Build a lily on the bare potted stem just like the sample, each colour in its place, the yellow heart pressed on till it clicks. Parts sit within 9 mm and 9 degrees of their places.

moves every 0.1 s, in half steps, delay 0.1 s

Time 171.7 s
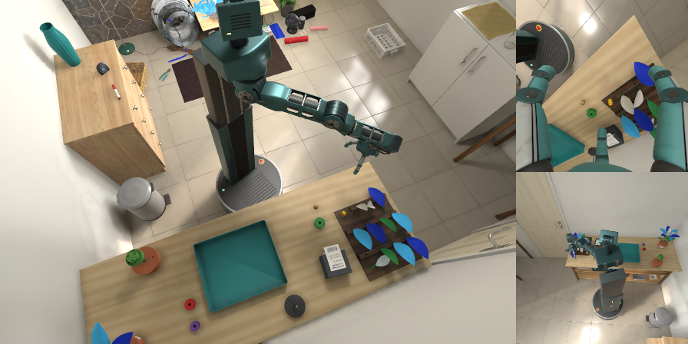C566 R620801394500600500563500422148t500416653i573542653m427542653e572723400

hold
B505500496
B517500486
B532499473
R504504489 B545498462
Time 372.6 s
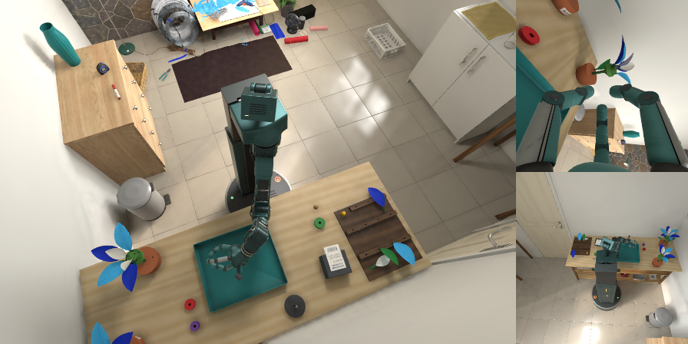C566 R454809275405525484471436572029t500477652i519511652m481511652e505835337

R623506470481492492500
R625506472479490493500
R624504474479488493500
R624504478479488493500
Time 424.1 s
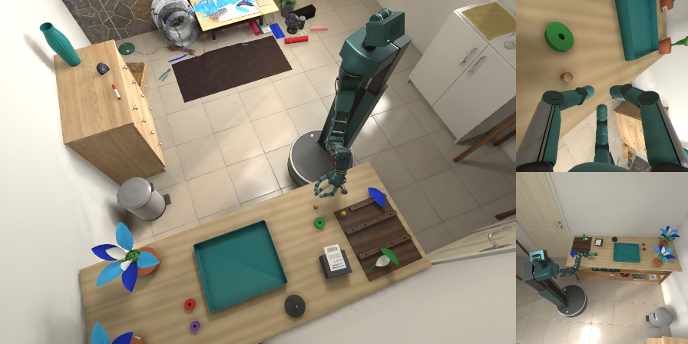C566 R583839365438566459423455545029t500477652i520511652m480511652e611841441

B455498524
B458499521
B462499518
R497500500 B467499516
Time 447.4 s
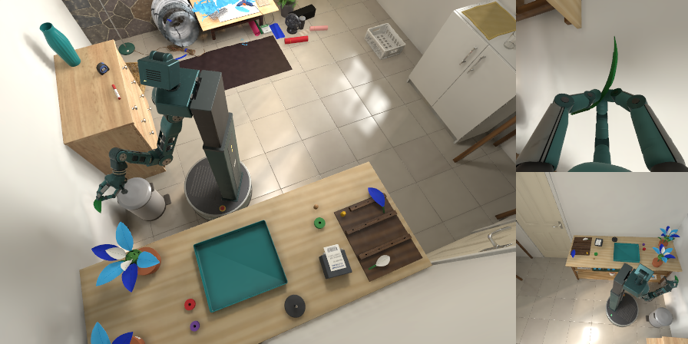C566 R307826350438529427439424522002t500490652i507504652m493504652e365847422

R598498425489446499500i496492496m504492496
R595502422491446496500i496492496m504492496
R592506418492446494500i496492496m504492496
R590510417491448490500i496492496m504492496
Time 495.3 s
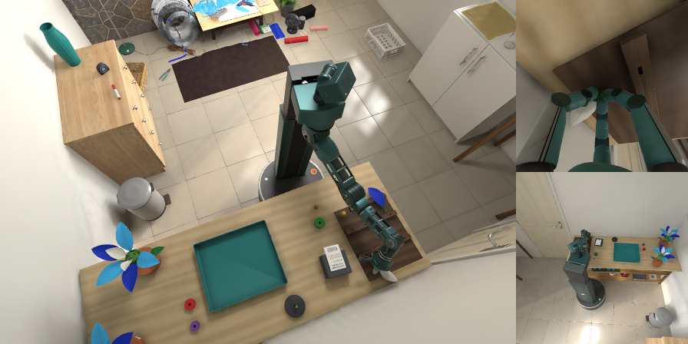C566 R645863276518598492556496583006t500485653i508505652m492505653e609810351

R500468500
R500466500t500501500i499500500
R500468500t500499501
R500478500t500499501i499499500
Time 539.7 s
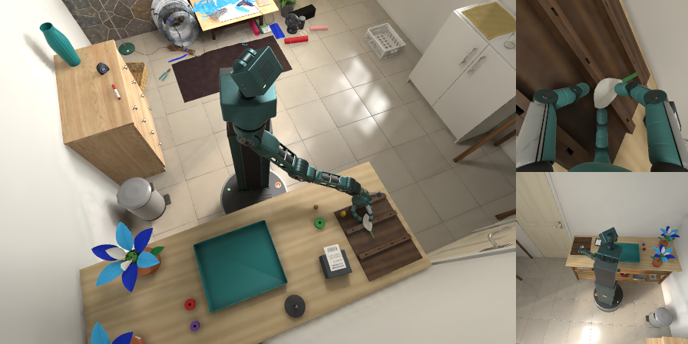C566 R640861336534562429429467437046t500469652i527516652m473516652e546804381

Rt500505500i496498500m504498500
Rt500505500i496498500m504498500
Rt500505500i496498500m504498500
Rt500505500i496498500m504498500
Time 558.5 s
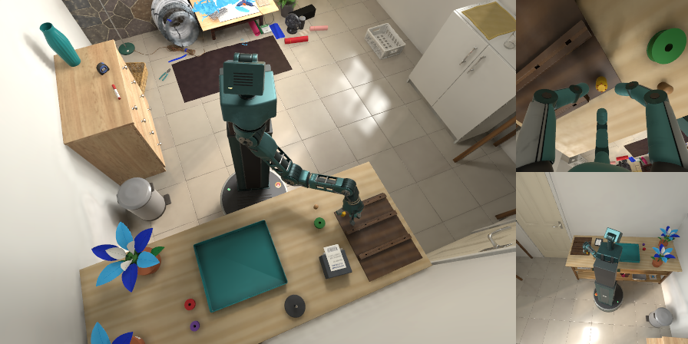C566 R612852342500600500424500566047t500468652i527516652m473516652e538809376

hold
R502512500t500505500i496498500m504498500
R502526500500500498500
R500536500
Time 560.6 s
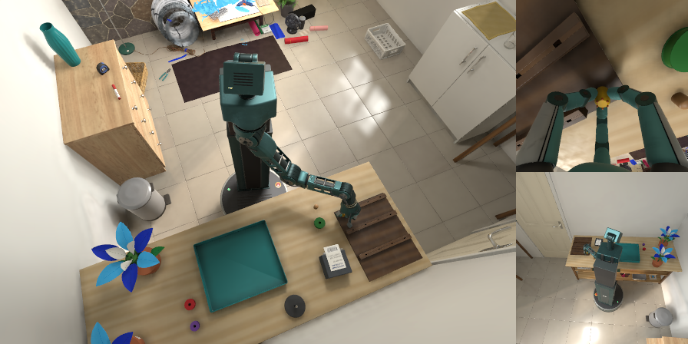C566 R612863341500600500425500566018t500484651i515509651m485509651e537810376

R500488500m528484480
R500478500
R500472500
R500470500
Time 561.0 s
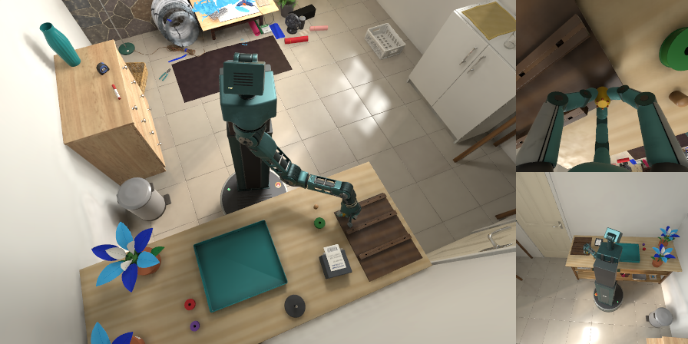C566 R612860341500600500424500566017t500484651i515509651m485509651e537810376

R500468500
R500476500
R500488500
hold
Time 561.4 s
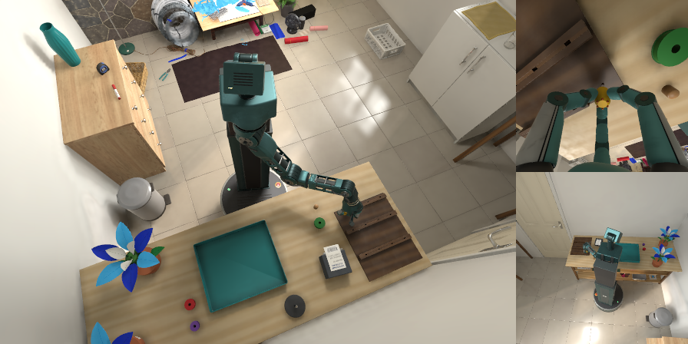C566 R612855341501600500425500566017t500484651i515509651m485509651e538809376

hold
hold
R513480509
R530458518500498500500
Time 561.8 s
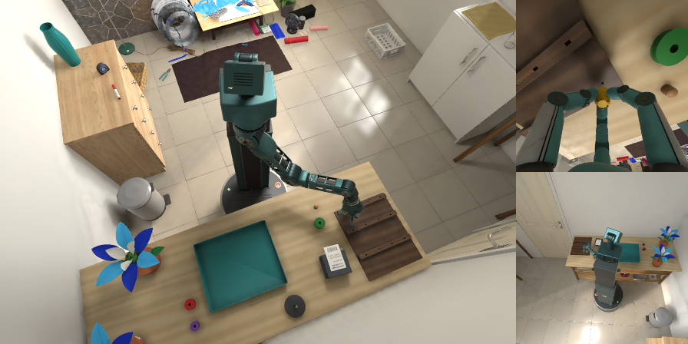C566 R613853342500600500425500566017t500484651i515509651m485509651e539808376

R540438527500496500500
R545428534500494500500
R550416540500494500500
R550408546500496502500
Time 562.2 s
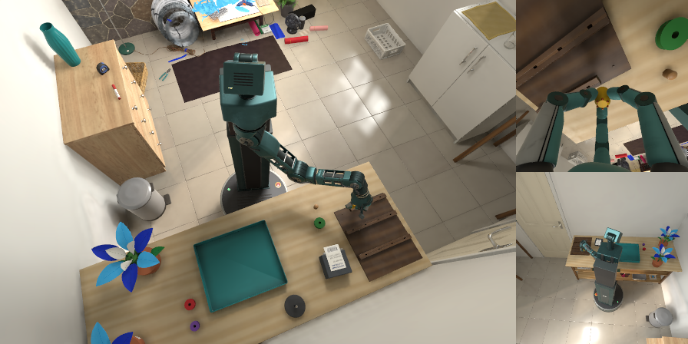C566 R623838349500600500422500563017t500484651i515509651m485509651e548801377

R547402552500496502500
R545400556502494500500
R543400557502494500500
R543402555502494500500
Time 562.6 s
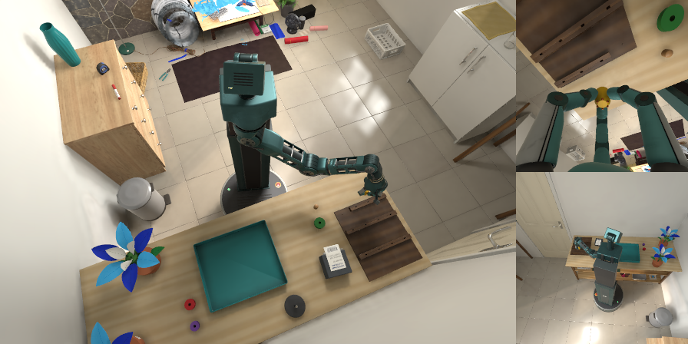C566 R632817360500600501420500560017t500484651i515509651m485509651e560789381

R543402555502494500500
R543404555500494500500
R544408550500494500500
R546414544500492500500
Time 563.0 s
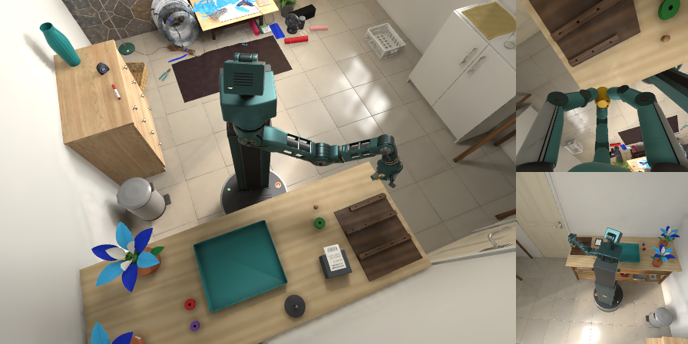C566 R642796372500600501417499556017t500484651i515509651m485509651e570771387

R543422538500492498500
R537430533500494498500
R529438530500494500500
R522446526500494500500
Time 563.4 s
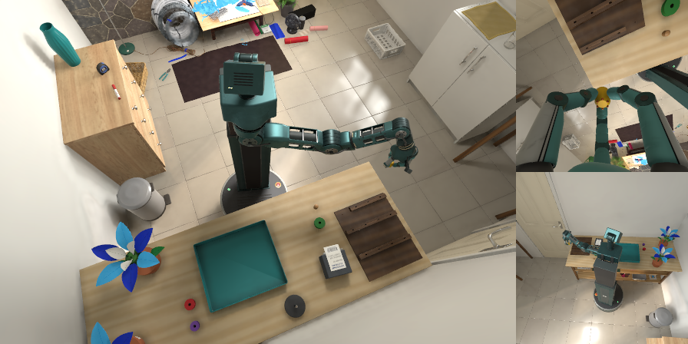C566 R650781379500600501414499552017t500484651i515509651m485509651e576752391

R516454523500496498500
R512464517500496498500
R505480508
hold
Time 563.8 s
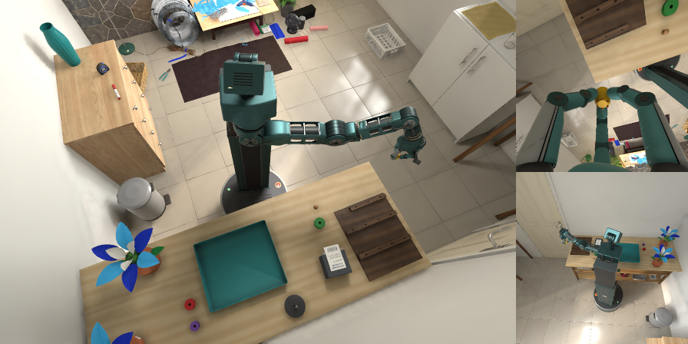C566 R652773383500600500413500549017t500484651i515509651m485509651e577742393

hold
hold
R500500500
B498500495
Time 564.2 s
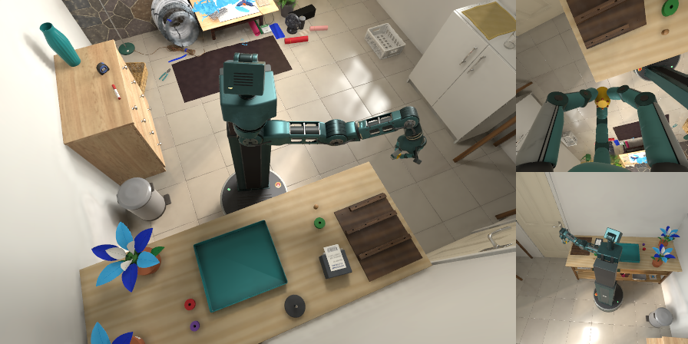C566 R653773383500600501413500549017t500484651i515509651m485509651e577742393

B494500486
B490500475
B486500465
R498498500 B481501456
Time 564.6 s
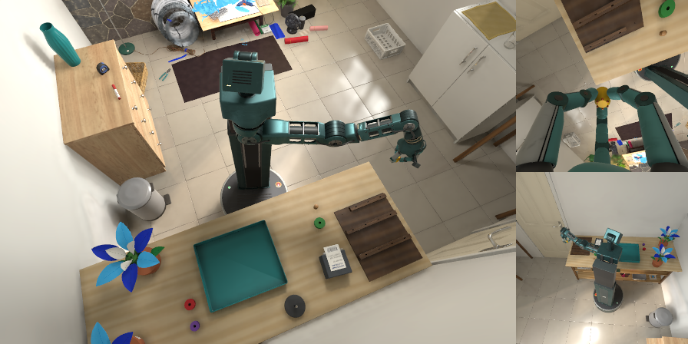C566 R650773376500600501416500555017t500484651i515509651m485509651e575742391

B478501447
B475501440
R500500500t500521488i472485480 B472502435
Ri472485480 B469502428
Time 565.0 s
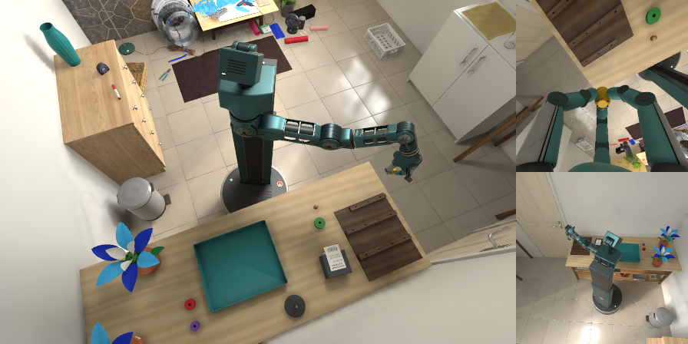C566 R641773359500600501427500568017t500484651i515509651m485509651e569742387

Ri472485480 B468502425
R498500501i472485481m528485480 B467502422
R500500500498502501500i472485481m528485480 B466503419
R499500498i472485481m529485480 B466503417
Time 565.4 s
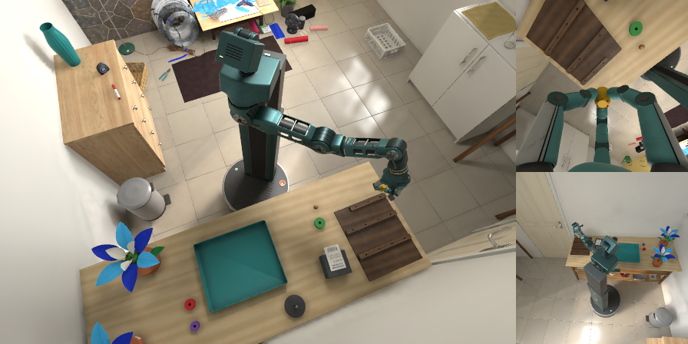C566 R624774340500600500446500584017t500484651i515509651m485509651e561742383

R500498500500500500500i472485481m529485480 B466503419
Ri472485481m529485480 B467503423
Ri472485481m529485480 B468503426
Ri472485481m529485480 B470502430
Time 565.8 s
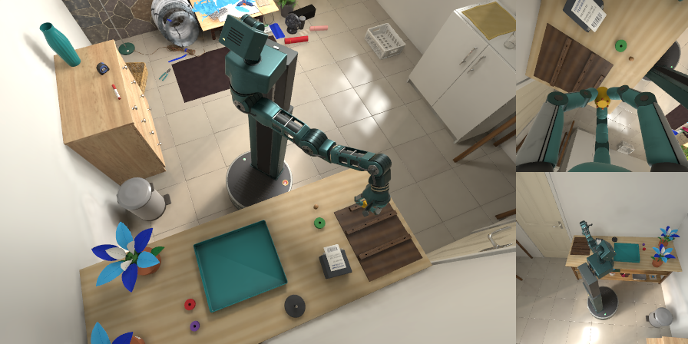C566 R603773324500600500467500594017t500484651i515509651m485509651e552742381

Ri472486481m529485480 B473502437
Ri472486481m529485480 B476502442
R501502498i472486481m529485480 B479502449
Ri472486481m529485480 B482501459
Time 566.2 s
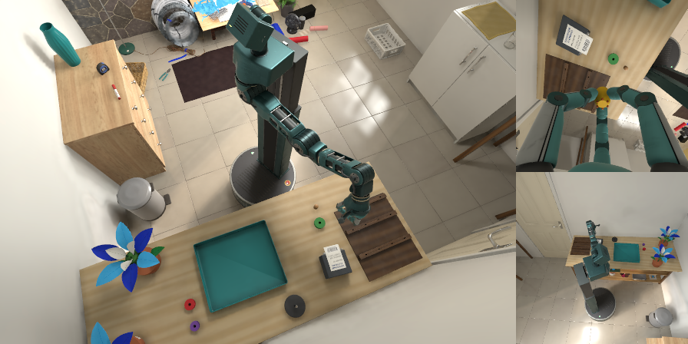C566 R585773316500600500485500599017t500484651i515509651m485509651e545742381

Ri472486480m529485480 B486501469
R502498501i472486480m529485480 B490501477
Ri472486481m529485480 B494501485
R500500500i472486481m529485480 B499501493
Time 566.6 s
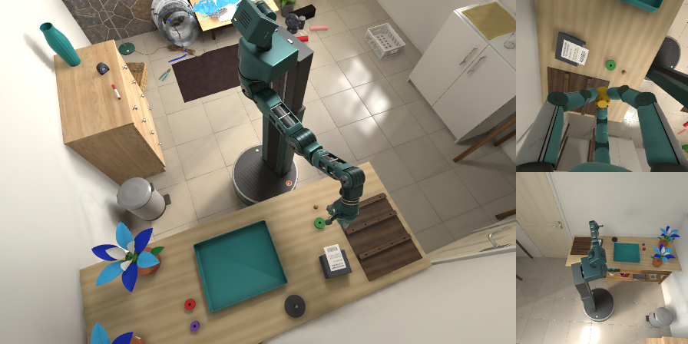C566 R578773314500600500492500600017t500484651i515509651m485509651e543742382

Ri472486481m529485480 B507501491
Ri472486481m529485480 B516500480
Ri472486481m529485480 B526500465
R489500494i472486481m529485480 B534499453
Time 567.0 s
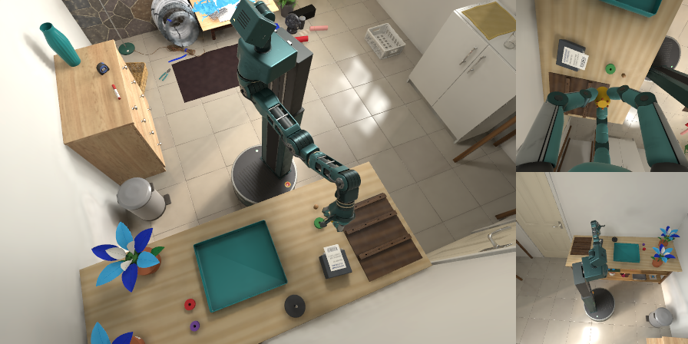C566 R568773308500600500496500600017t500484651i515509651m485509651e534742377

Ri472486481m529485480 B542498444
R490500498i472486481m529485480 B549497435
R494500500i472486481m529485480 B555496429
Ri472486481m529485480 B560496423
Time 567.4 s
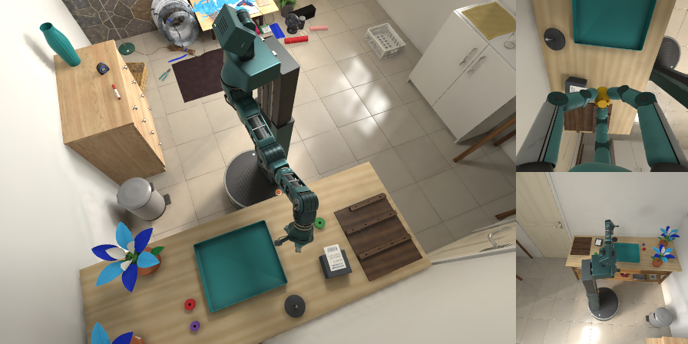C566 R521774288500600500514500599017t500484651i515509651m485509651e502742362

Ri472486481m529485480 B563495420
Ri472486481m529485480 B565495418
Ri472486481m529485480 B566494417
Ri472486481m529485480 B566494419
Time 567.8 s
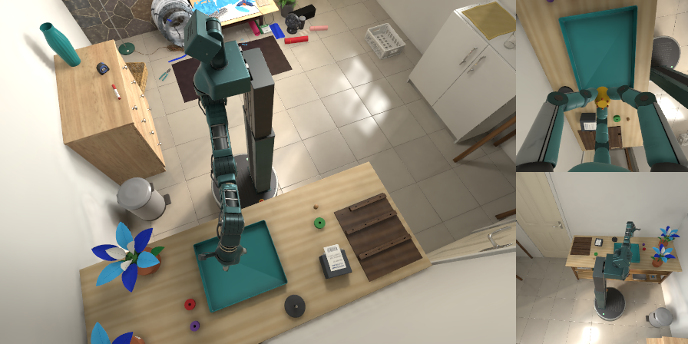C566 R455774275500600500537500593017t500484651i515509651m485509651e454742352

Ri471486481m529485480 B564494422
Ri471486481m529485480 B560495429
Ri471486481m529485480 B555495435
Ri471486480m529485480 B549496443
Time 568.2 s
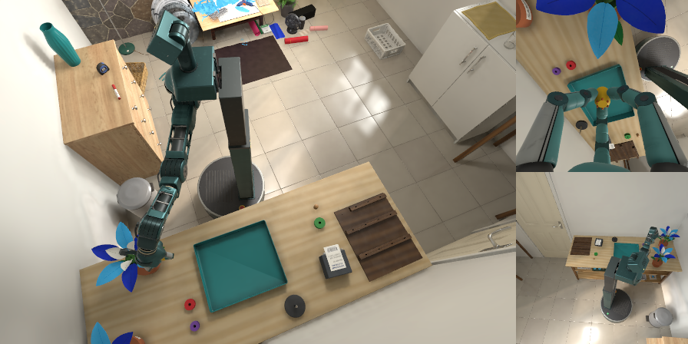C566 R392774278501600500557500583017t500484651i515509651m485509651e408742353

Ri471486480m529485480 B542497452
Ri471486480m529485480 B534497462
R508498500i471486480m529485480 B525498471
Ri471486480m529485480 B516498483
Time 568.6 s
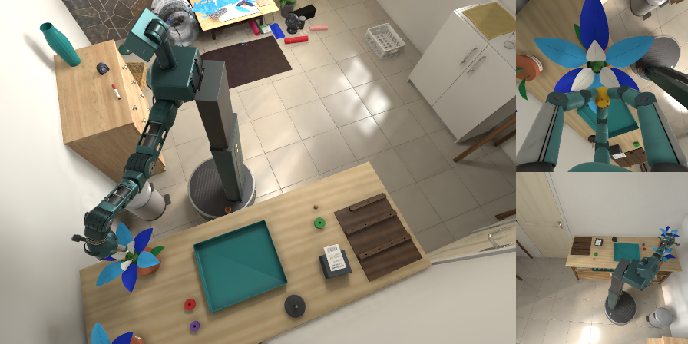C566 R356774286501600500567500574017t500484651i515509651m485509651e382742358

R511498496i471486480m529485480
Ri471486480m529485480
Ri471486480m529485480
Ri471486480m529485480
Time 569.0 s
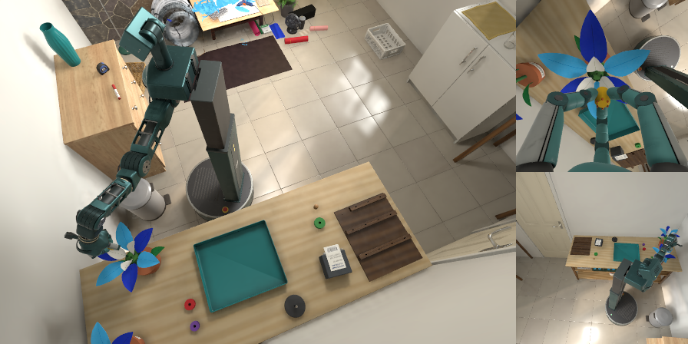C566 R356773286500600500567500574017t500484651i515509651m485509651e381742359

Ri471486480m529485480
Ri471486480m529485480
Ri471486480m529485480
R503500501i471486480m529485480
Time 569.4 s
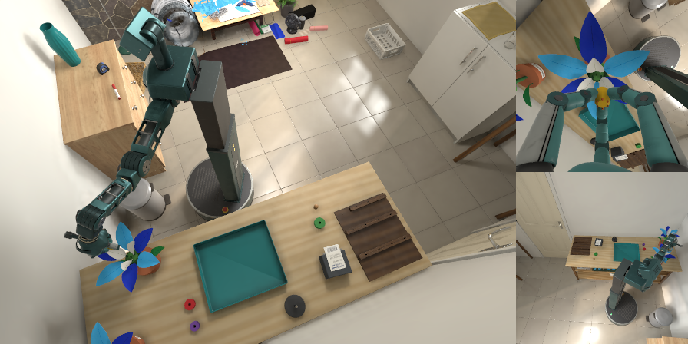C566 R354773287500600500567500574017t500484651i515509651m485509651e380742359

Ri471486480m529485480
Ri471486480m529485480
Ri471486480m529485480 B500500500
Ri471486480m529485480 E512500
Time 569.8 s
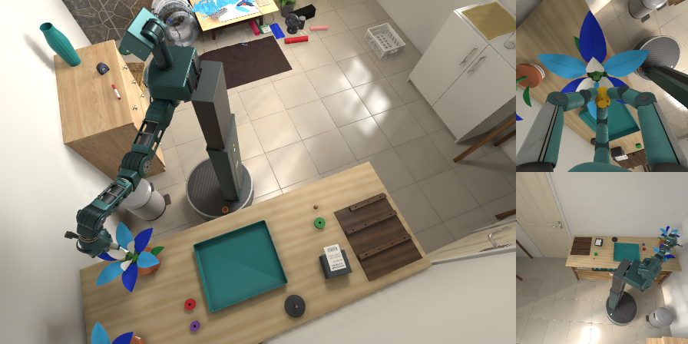C566 R354773287500600500567500574017t500484651i515509651m485509651e380742359

Ri471486480m529485480 E536501
Ri471486480m529485480 E568501
Ri471486480m529485480 E600502
Ri471486480m529485480 E627503
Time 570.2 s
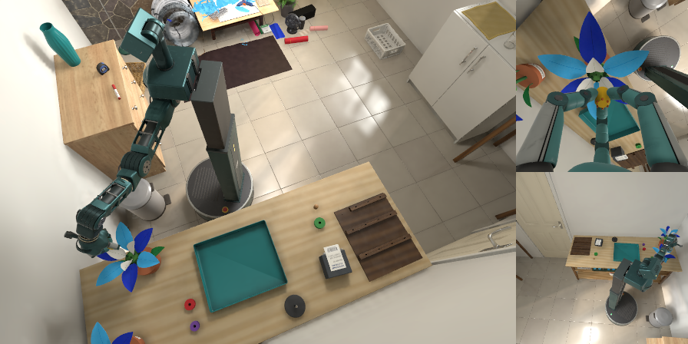C566 R354773287500600500567500574017t500484651i515509651m485509651e380742359

Ri471487480m529485480 E646504
Ri471487480m529485480 E656504
Ri471487480m529485480 E656504
Ri471487480m529485480 E645504
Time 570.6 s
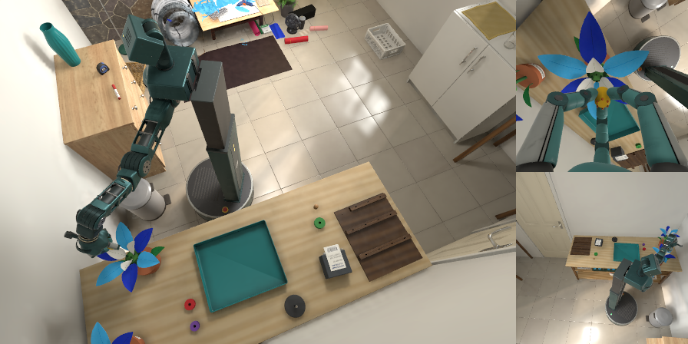C566 R354773287500600500567500574017t500484651i515509651m485509651e380742359

Ri471487480m529485480 E626503
Ri471487480m529485480 E598502
Ri471487480m529485480 E564501
Ri471487480m529485480
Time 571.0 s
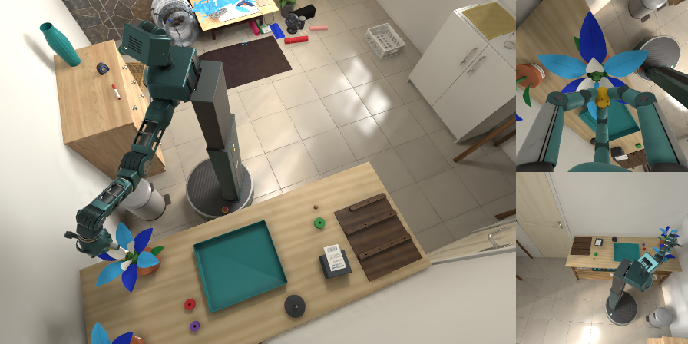C566 R354773287500600500567500574017t500484651i515509651m485509651e380742359

Ri471487480m529485480
Ri471487480m529485480
Ri471487480m529485480
Ri471487480m529485480
Ri471487480m529485480
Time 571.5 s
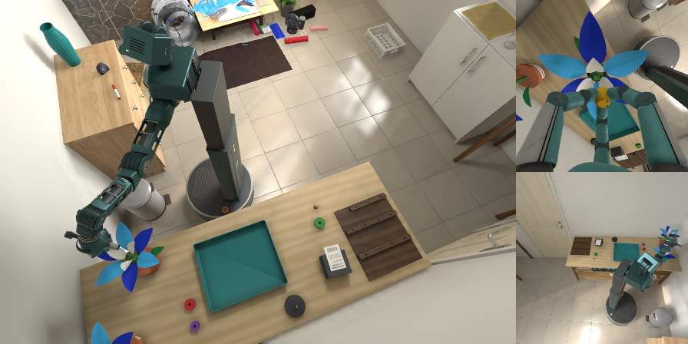C566 R354773287500600500567500574017t500484651i515509651m485509651e380742359

Ri471487480m529485480
R496500502i471487480m529485480 B500500501
R495500503i471487480m529485480 B500500503
R493500504500502500500i471487480m529485480 B500500507
R491500505i471487480m529485480 B500500511
R488498506500502500500i471487480m529485480 B500500514
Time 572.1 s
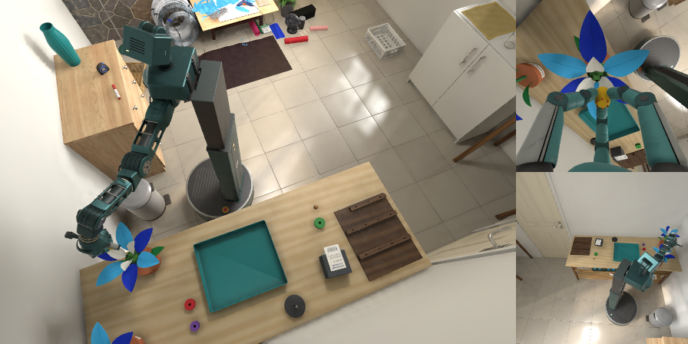C566 R355774286500600500567500574017t500484651i515509651m485509651e381743358

R482498509500504500500i471487480m529485480 B500500517
R474500510500506500500i471487480m529485480 B500500519
R468500513500506500500i471487480m529485480 B500500521
R464500516500506500500i471487480m529485480 B500500521
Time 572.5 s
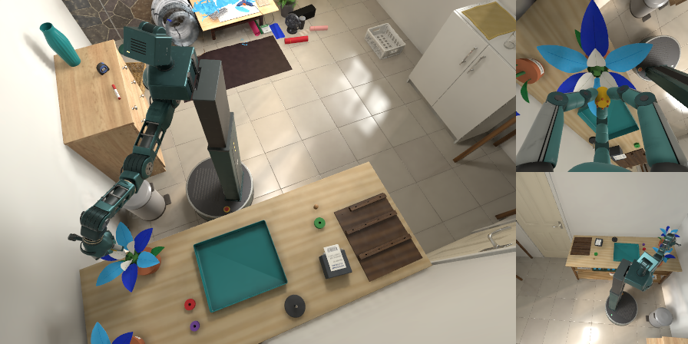C566 R359773285500600500565500576017t500484651i515509651m485509651e382744357

R458500518500508500500i471487480m529485480 B500500522
R456500518500508500500i471487480m529485480 B500500522
R456498520500508500500i471487480m529485480 B500500522
R458500518500508500500i471487480m529485480 B501500521
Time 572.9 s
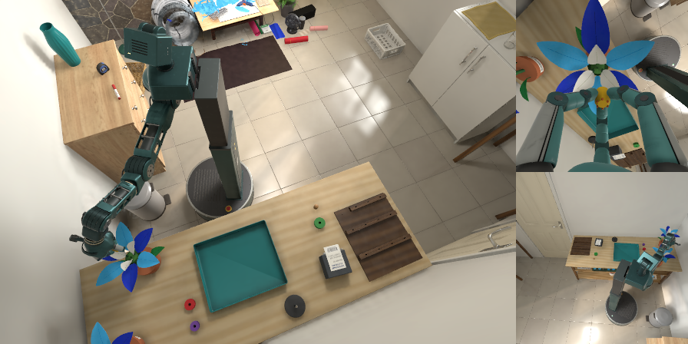C566 R360773285500600500565500576017t500484651i515509651m485509651e383746356

R457500517500508500500i471487480m529485480 B501500520
R458500519500508500500i471487480m529485480 B500500518
R459500517500508500500i471487480m529485480 B500500515
R465500515501506502500i471487480m529485480 B500500511
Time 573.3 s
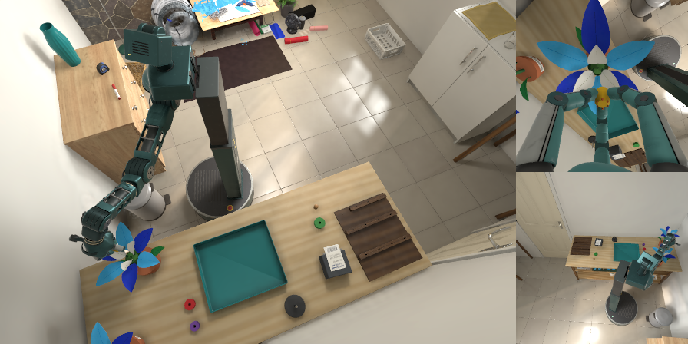C566 R359773285500600500565500576017t500484651i515509651m485509651e382748355

R469498514501506502500i471487480m529485480 B500500508
R474498512500506500500i471487480m529485480 B500500505
R480500510i471487480m529485480
R484500509500502500500i471487480m529485480
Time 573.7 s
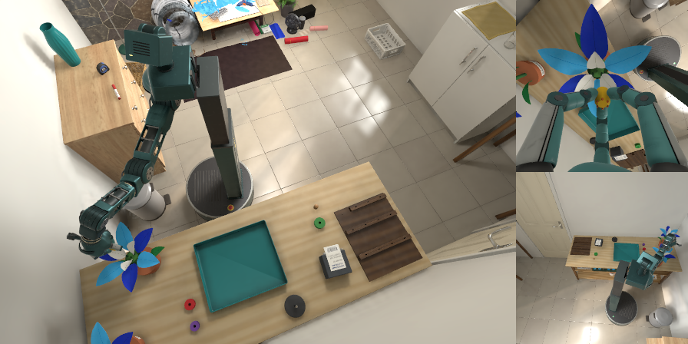C566 R356773286500600500567500575017t500484651i515509651m485509651e381749355

R489500505500502500500i471487480m529485480
R494500502i471487480m529485480
Ri471487480m529485480
Ri471487480m529485480
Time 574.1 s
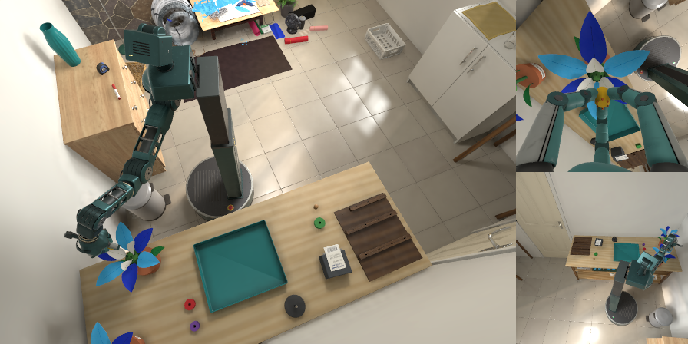C566 R354773287500600500567500574017t500484651i515509651m485509651e380749355

Ri471487480m529485480
Ri471487480m529485480
Ri471487480m529485480
Ri470487480m529485480
R501506498i470487480m529485480
R502526493i470487480m529485480
R504548486500498500500i470487480m529485480
R509568481500496500500i470488480m529485480
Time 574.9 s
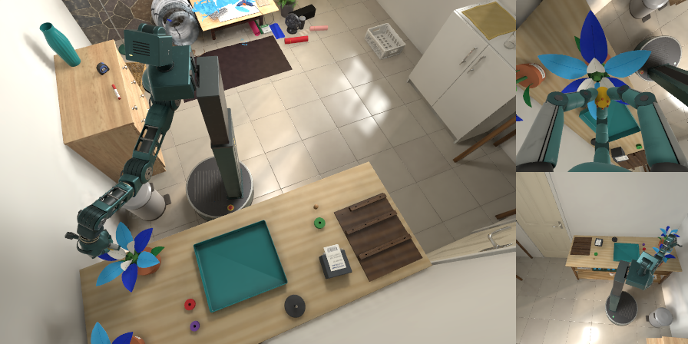C566 R354777286500600500567500574017t500484651i515509651m485509651e380752355

R511576480i470488480m529485480
R512580484500496500500i470488480m529485480
R509572487i470488480m529485480
R508564492500498500500i470488480m529485480
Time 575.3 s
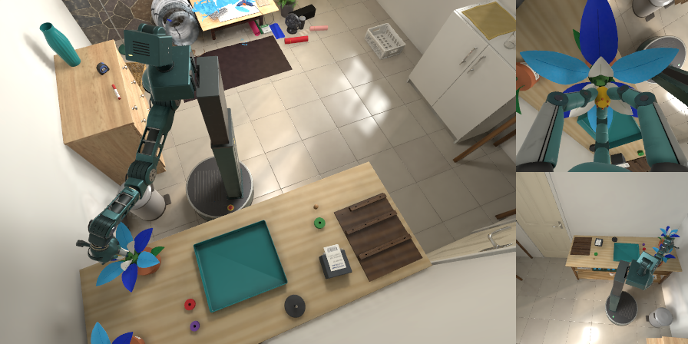C566 R357793282500600500565500576017t500484651i515509651m485509651e382758356

R505552496i470488480m529485480
R502544499i470488480m529485480
R500534500i470488480m529485480
R500518500i470488480m529485480
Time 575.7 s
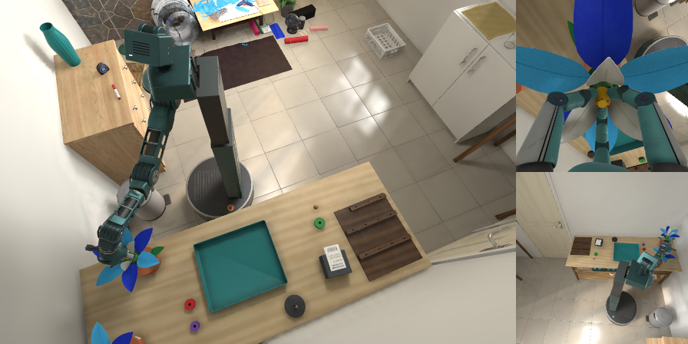C566 R358804281500600500565500576017t500484651i515509651m485509651e383762357

Ri470488480m529485480
Ri470488480m529485480
Ri470488480m529485480
Ri470488480m529485480
Ri470488480m529485480
Ri470488480m529485479
Ri470488480m529485479
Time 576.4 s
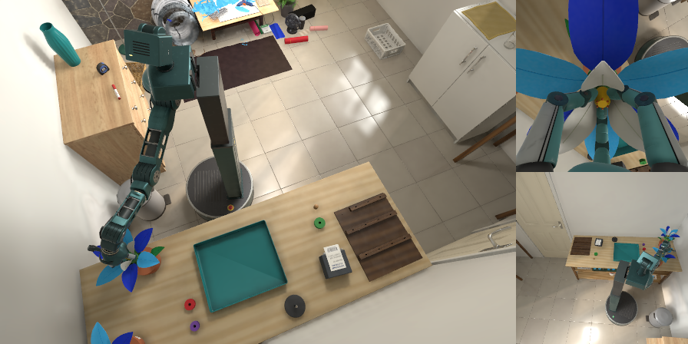C566 R358806281500600500565500576017t500484651i515509651m485509651e383763357

R500502500i470488480m529485479
R500506500i470488480m529485480
R500510500i470488480m529485480
R500510500i470488480m529485479
R500510500i470488480m529485479
